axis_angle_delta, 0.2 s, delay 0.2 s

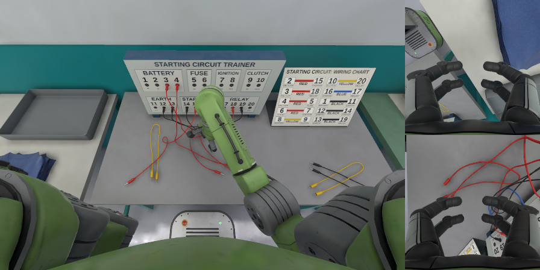R 422 -34 983, 5 -6 -100, 89 46 1, 33, tips 19 -25 131, 18 24 131, -18 24 131, -18 -24 130. L 251 643 976, 7 -4 -100, 45 89 -1, 33, tips 19 25 131, 18 -24 131, -18 -24 131, -18 24 131. Base. Head 0 60. Camera 97 2 1590, 50 0 -87, 0 -100 0

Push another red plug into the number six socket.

right position: -3.2 -5.6 -8.8; rotation: -0.01 0.03 -1.00 23.4; gripper: 3.3; thumb: 0.0 0.0 0.0; index: 0.0 0.0 0.0; middle: 0.0 0.0 0.0; ring: 0.0 0.0 0.0
left position: 0.1 0.0 0.0; rotation: 0.87 0.46 -0.19 0.1; gripper: 3.3; index: 0.0 0.0 0.0; middle: 0.0 0.0 0.0; ring: 0.0 0.0 0.0
